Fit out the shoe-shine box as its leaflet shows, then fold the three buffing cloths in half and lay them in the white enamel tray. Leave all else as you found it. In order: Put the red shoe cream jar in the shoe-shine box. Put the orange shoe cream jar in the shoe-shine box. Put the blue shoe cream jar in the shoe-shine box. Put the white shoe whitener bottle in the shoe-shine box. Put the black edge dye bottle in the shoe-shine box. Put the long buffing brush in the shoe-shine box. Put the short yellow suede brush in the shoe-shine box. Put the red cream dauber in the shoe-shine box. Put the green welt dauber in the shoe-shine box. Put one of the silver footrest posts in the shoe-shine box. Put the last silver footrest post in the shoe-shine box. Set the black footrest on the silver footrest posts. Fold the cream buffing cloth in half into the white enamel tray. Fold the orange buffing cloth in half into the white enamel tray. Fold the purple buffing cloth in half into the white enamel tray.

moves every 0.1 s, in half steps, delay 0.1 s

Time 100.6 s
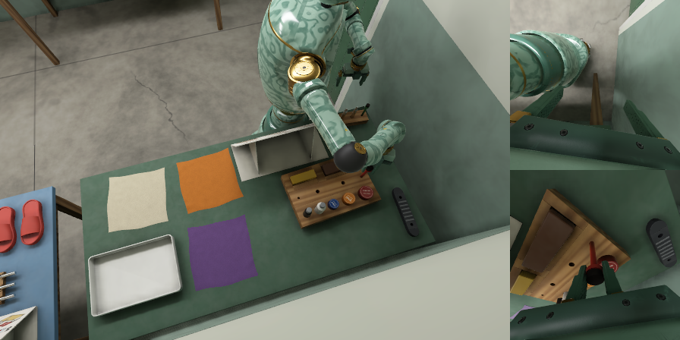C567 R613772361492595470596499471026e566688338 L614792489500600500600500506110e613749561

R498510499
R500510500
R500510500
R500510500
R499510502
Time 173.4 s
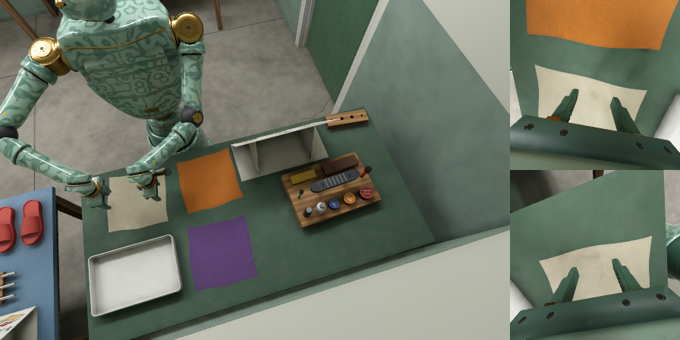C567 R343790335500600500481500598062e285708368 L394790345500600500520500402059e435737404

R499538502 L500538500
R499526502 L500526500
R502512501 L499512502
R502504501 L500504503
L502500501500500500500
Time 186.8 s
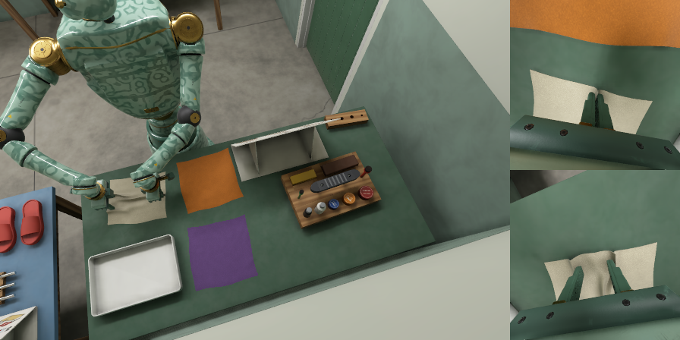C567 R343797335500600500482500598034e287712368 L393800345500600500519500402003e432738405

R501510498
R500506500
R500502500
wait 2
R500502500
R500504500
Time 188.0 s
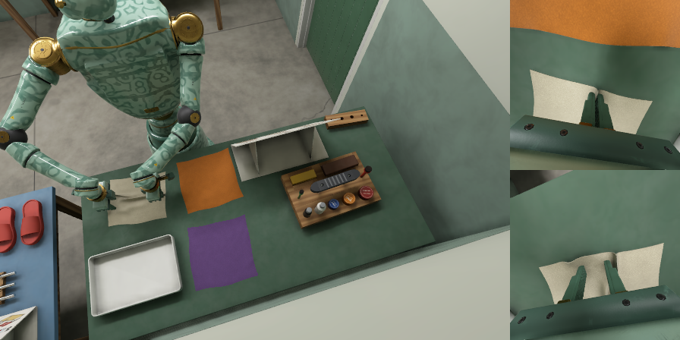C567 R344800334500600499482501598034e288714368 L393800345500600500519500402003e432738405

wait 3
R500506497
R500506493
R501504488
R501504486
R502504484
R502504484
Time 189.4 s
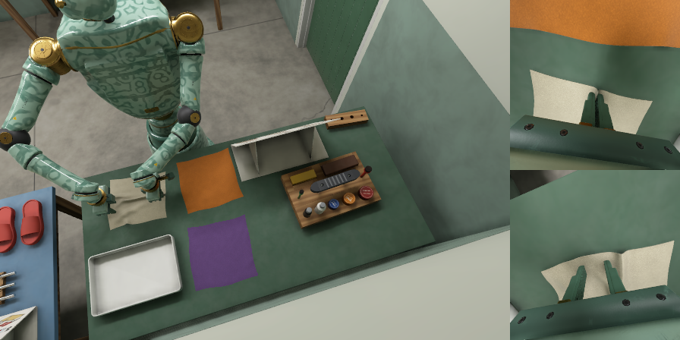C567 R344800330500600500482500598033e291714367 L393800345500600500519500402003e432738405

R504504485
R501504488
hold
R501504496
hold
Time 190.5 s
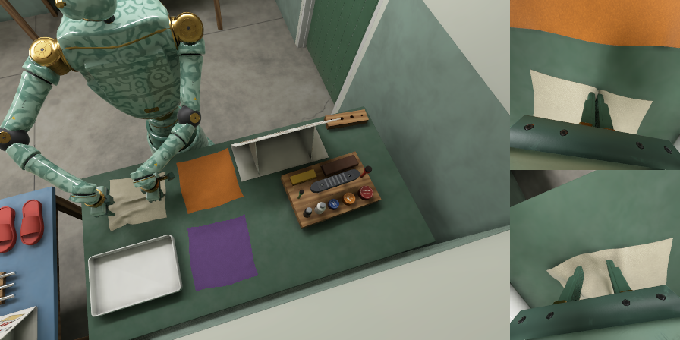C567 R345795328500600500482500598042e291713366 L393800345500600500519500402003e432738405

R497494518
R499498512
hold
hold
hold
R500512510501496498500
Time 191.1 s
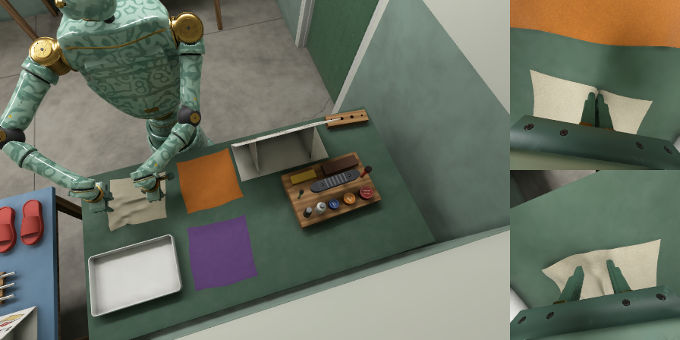C567 R344794331500600500482500598042e288711367 L393800345500600500519500402003e432738405

R498522519501492498500
R498526516
R498520506
R500510500
R500504500
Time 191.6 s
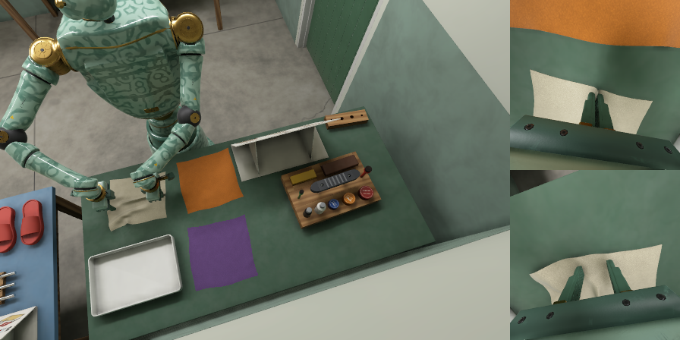C567 R344799334500600500478500598042e288714368 L393800345500600500519500402003e432738405

hold
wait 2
R500502500
R500504500
R500506500
R500506500
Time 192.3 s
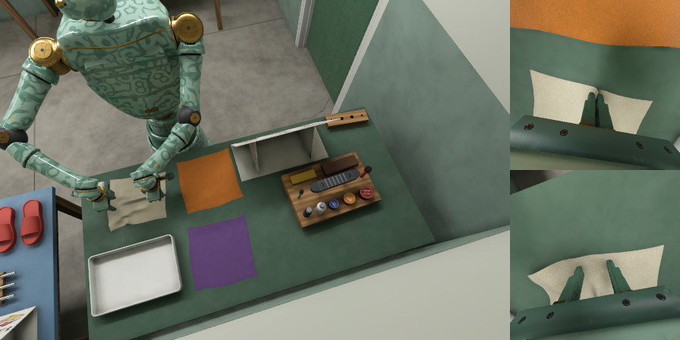C567 R344800334500600500478500598042e288714368 L393800345500600500519500402003e432738405

R500508500
hold
R500506500
R500506500500500500494
R500504500
hold
R500506500
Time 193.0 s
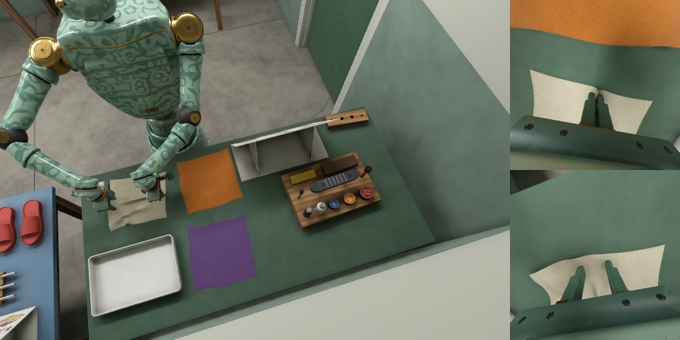C567 R344800334500600499478501598037e288714368 L393800345500600500519500402003e432738405

R500506500502500501492
hold
R499506502500500500493
hold
R500506503501500498492
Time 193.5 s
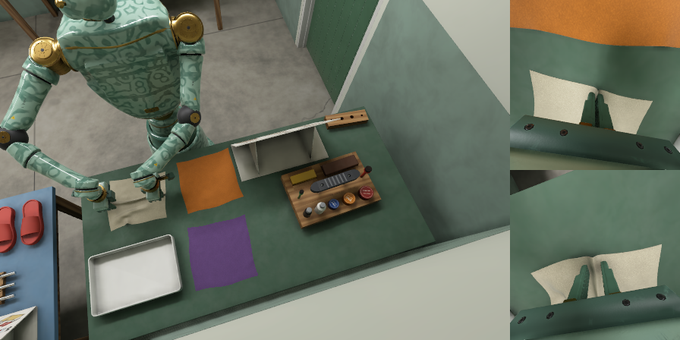C567 R344800333500600500478500598023e288714368 L393800345500600500519500402003e432738405

hold
R499506502502500501492
R499506502500500500492
R500506500500500500495
hold
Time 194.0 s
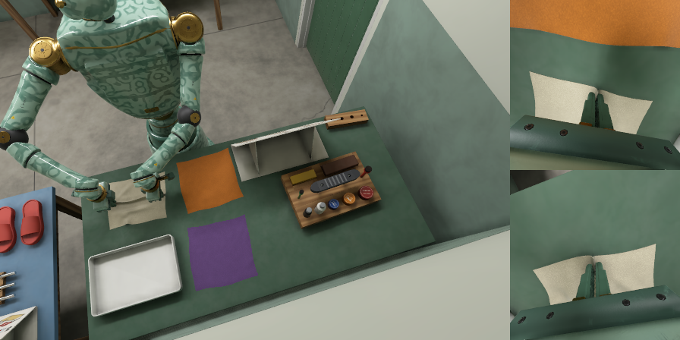C567 R344800334500600500478500598005e288714368 L393800345500600500519500402003e432738405

hold
hold
R499504502
hold
R499506502
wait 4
R499504502
R499496502 L501494498
R499484502 L501482498
R500468500 L500466500
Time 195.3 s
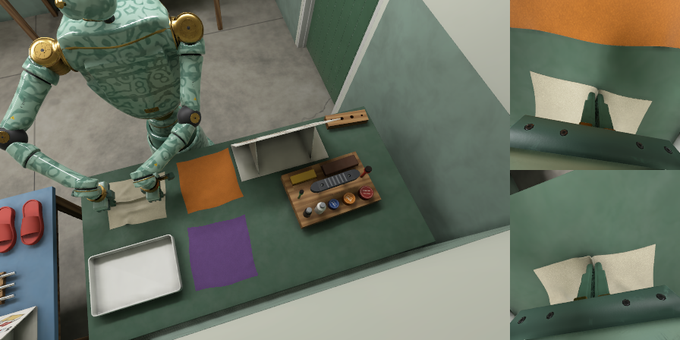C567 R344799334500600500478500598002e288714368 L394799345500600500519500402003e432738405

R502456501 L500456503
R502452501 L502454501
R499452502 L502454501
R500452500 L499454502
R500454500 L499452502
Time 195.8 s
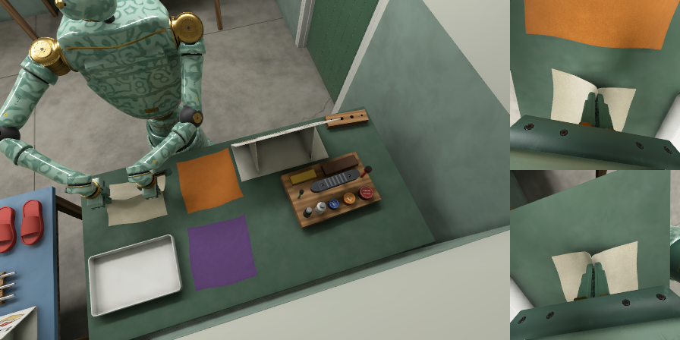C567 R344788334500600500478500598002e285709368 L394788345500600500519500402003e435737404

R500454500 L500452500
R500454500 L500454500
R504454501 L503456502
R509456502500498500500 L506456505
R514460501498496499500 L512458507498498499500
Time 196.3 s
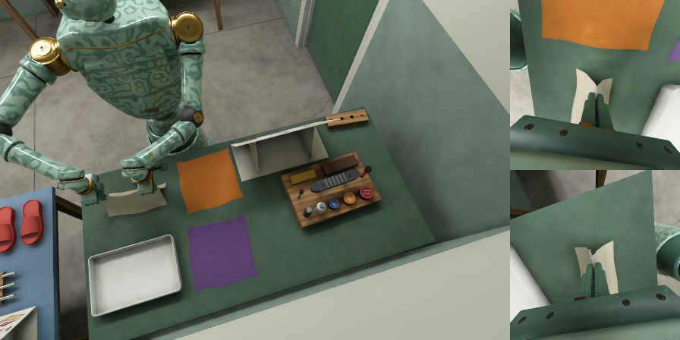C567 R344776334500600500478500598002e283703368 L394776345500600500519500402003e436734403

R520462500496494499500 L517462508497494498500
R527466498496492499500 L524466511497490498500
R532470497494490498500 L529468512494488498500e542492497
R537472498494490498500 L532470514494488498500e555484494
R538472499491490498500 L533472516494488498500e556482495
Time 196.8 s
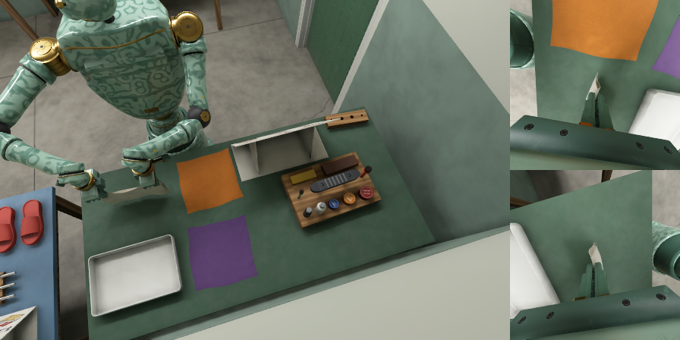C567 R351767333502600496472504596002e285699366 L400767347502600495526495404003e443733402

R538472499491490498500 L533472516494488498500e556476495
R540472498492490497500 L535472514494488498500e558470497
R541472499494490498500 L536472515494488498500
R538474499494490498500 L533472516494488498500
R531478499494492498500 L527478514497490498500
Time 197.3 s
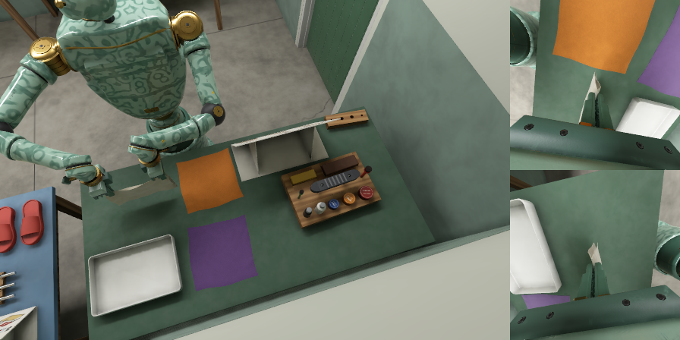C567 R361760333504599490464511593002e291697363 L408760351505599489536488407003e458727401

R521484499496494499500 L518484509498494499500
R510492500498496499500 L509492505498496499500
R502498501498498499500
R499500502
hold
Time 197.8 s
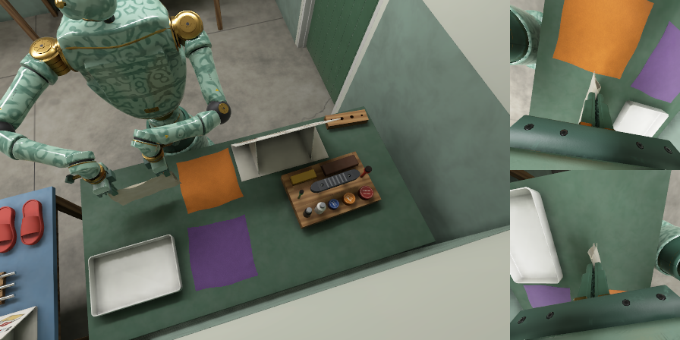C567 R365758333506599487460514591002e293695362 L412757353506599487540486409003e463724402

hold
hold
hold
B501500500
B503499499
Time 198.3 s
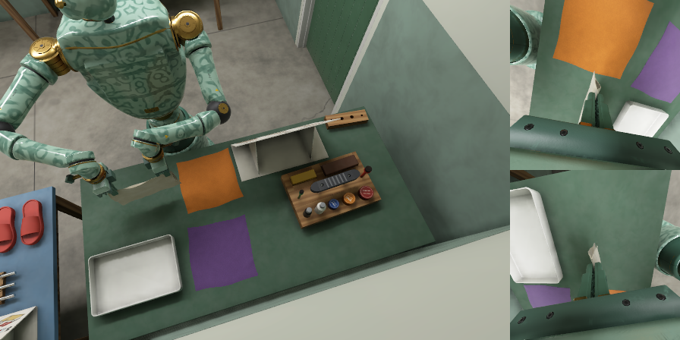C567 R365758333506599487460514591002e293696362 L412757353506599488540486409003e463724402

B506499497
B510498496
B513497495
L500500500 B515497494
B517497493
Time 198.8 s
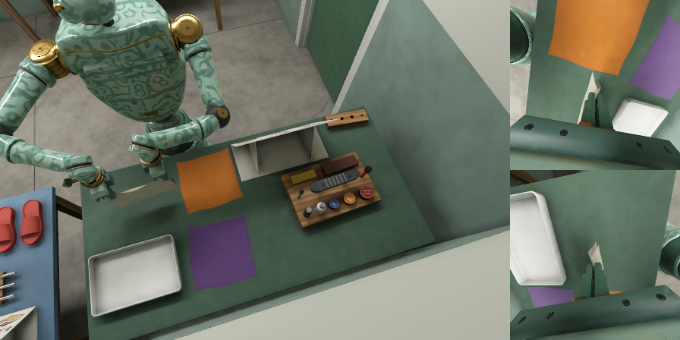C567 R363758328506599487461514591002e292696359 L411757348506599488539486409003e463724397

B519496493
B522495492
B524495491
B525494490
B525494490
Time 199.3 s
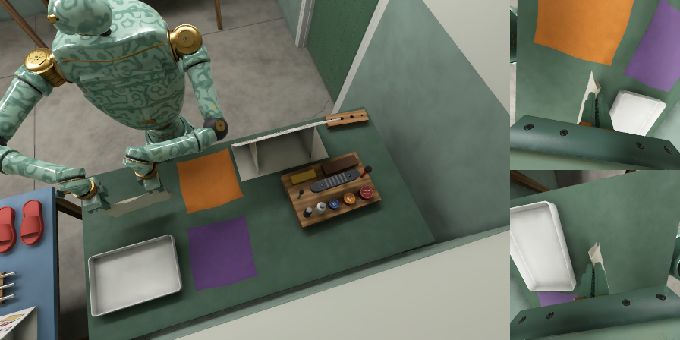C567 R360758317505599487464514592002e290696350 L408757336506599487536486408003e461724384

B526494490
B527494490
B527494490
B527495490
B526495490
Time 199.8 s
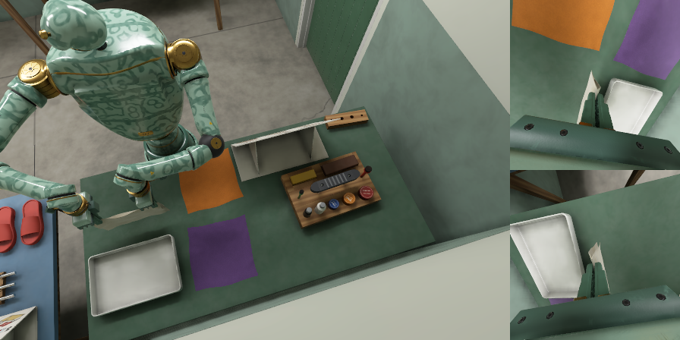C567 R355758304505599487467514594002e287696340 L403757320505599487533486407003e459724367

B525495490
B523495490
B522495491
B520495492
B518496493
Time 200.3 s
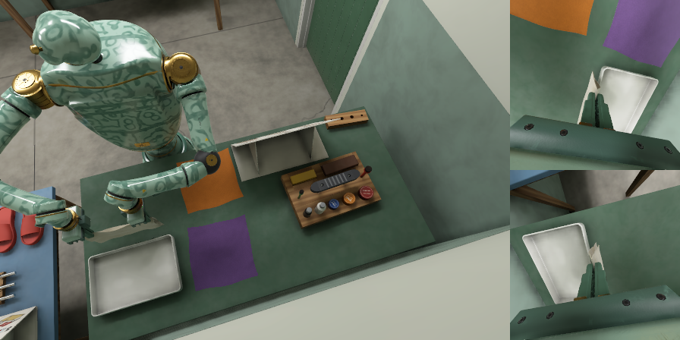C567 R350758292504599487470514595002e283696330 L399757307505599487530486406003e456724351

B515497494
B513497496
B510498497
B507499497
hold
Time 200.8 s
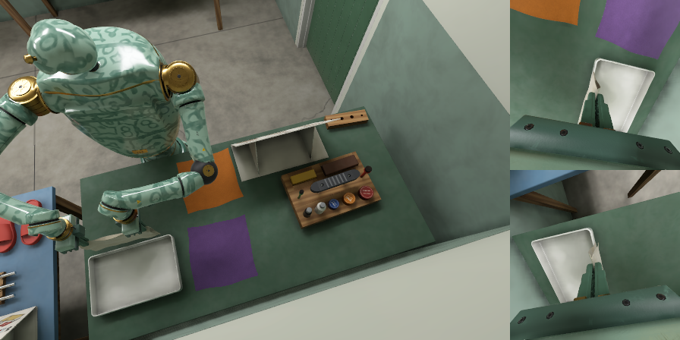C567 R348758286504599487472514595002e281696324 L397757299505599487528486405003e454724342

hold
hold
hold
hold
hold
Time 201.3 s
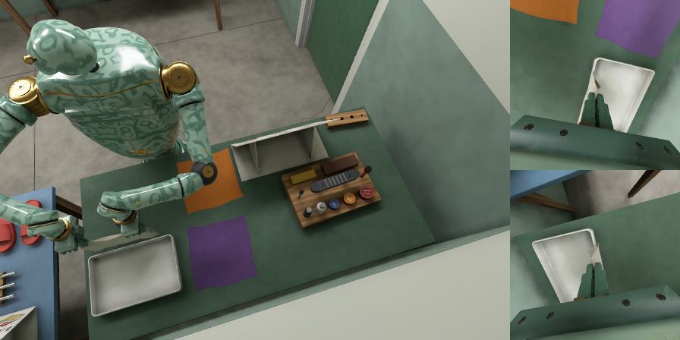C567 R347758285504599487472514595002e280696324 L397757299504599487528486405003e454724341

R504500488498500499500 L504500488498500499500
R508500473496500499500 L508500473496500499500
R513502457494500498500 L512502459493500500500
R516502447491500498500 L515504448491500498500
R517502442490500497500 L517504442491500498500
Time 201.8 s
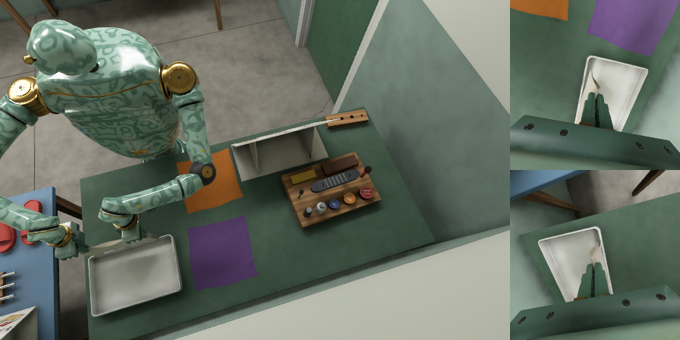C567 R349758279505599485472516595002e283696322 L398758293505599484528483405003e453725341

R517504442490500497500 L517504442491502498500e477510500
R515504441490500497500 L517504442490502497500
R515502441490500497500 L517504442490500497500
R518502441490500497500 L517502442490500497500
R517502442490500497500 L517502442490500497500
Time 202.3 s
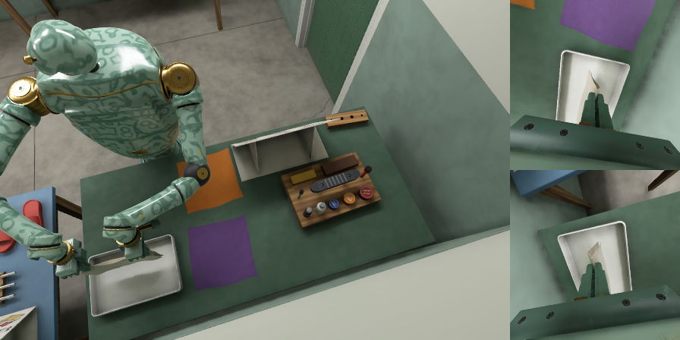C567 R354759264507597477473524593002e291699319 L403759277507597477527476407003e447726340

R517502442490500497500 L517500442490500497500
R515502441488500499500 L517502442488500499500
R518502441488500499500 L515502441488502499500
R518502441490500497500 L516502439490500497500
R518502441490500497500 L515502441491500498500
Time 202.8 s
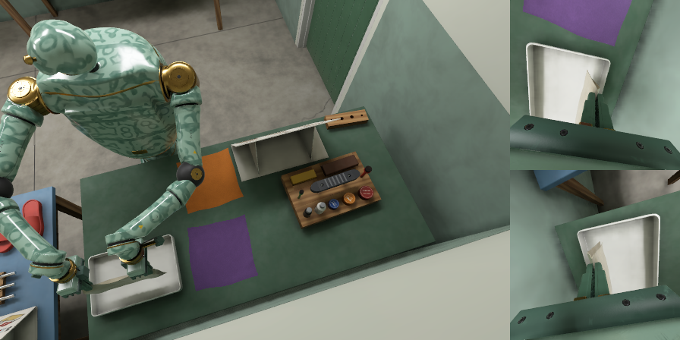C567 R358760248509595470473531591002e302702317 L407760262509595470526469409003e443721338

R515504444490502497500 L514504445488500499500
R513514454487502497500 L514512455487502497500
R510524467487500497500 L510524467487500497500
R505528481490500497500 L505526481490500497500
R502526494491500498500 L500526493491500498500
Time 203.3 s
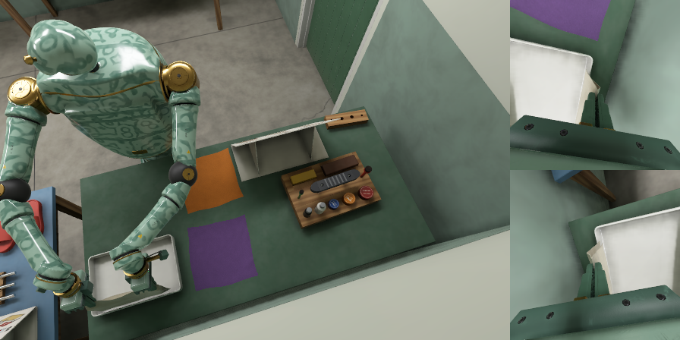C567 R362764237511592462475539588002e313705316 L411765250511592462526461412003e438717335

R500522503 L499520502
R500520507 L500520507
R497522510 L497520510
R495524514 L496526515
R493526520e479506504 L495526519
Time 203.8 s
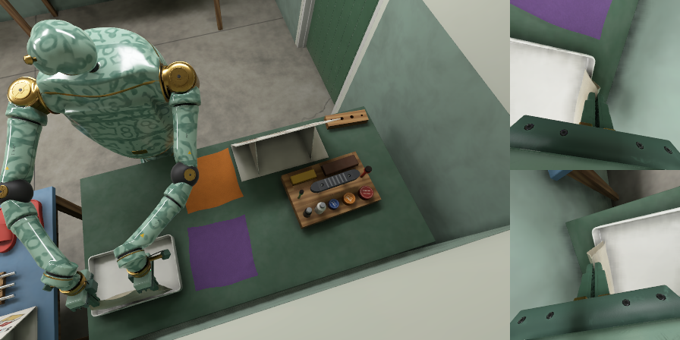C567 R361771238511591459475542587002e313709317 L410770251511591459525458413003e439720337

R495524524 L495524524
R493522525 L493522525
R494522528 L493522525
R492520527 L495522526
R492520527 L494522528
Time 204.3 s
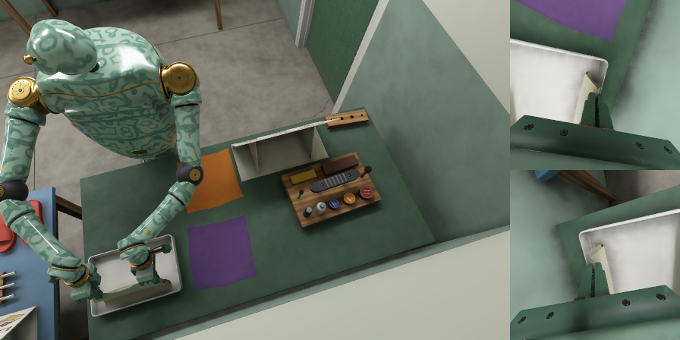C567 R360777243511591459475542587002e307711318 L409777257511591459525458413003e442726340

R492522527 L492522527
R492522527 L493520525
R493522525 L493522525
R495522526 L493522525
R492522527 L494522528
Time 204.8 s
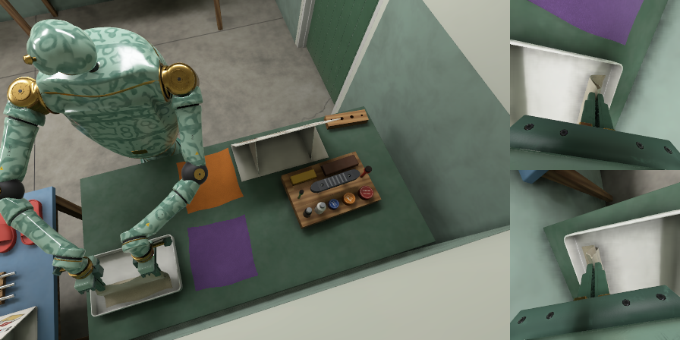C567 R358783250512591459475542587002e301714320 L407783264511591459525458413003e444732343

R492520527 L494520528
R493520525 L492522527
R495520526 L493522525
R494522528 L493522525
R492522527 L493520525
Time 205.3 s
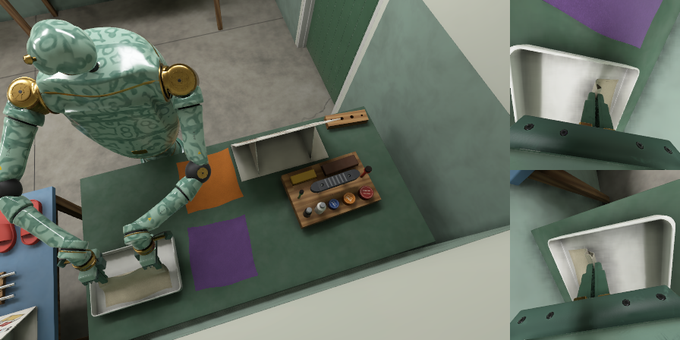C567 R356788257512591459475542587002e296716322 L405789271511591459525458413003e446737347

R492522527 L492520527
R492520527 L492520527
R492520527 L494522528501500498500
R493520525 L495520526
R496516522 L495516519
